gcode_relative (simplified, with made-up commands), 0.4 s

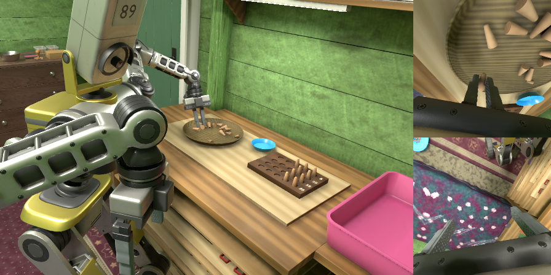R 318 -347 254, 0 0 -100, 0 100 0, 110. L 196 544 75, 31 -29 -90, 84 53 12, 15. Base. Camera 487 -716 636, -18 88 -43, 97 23 6

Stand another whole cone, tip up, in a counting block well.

T2 G91 G1 X80.7 Y-35.8 Z5.6 A11.2 B-16.0 C-33.4 S11.2
